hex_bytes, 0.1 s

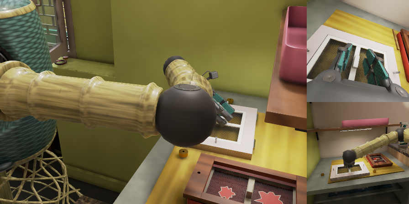R 246 498 894, 73 63 -27, -34 -1 -94, 42. Camera 564, 0 45 89, 100 0 0

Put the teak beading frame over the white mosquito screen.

88582379F8008008009F5
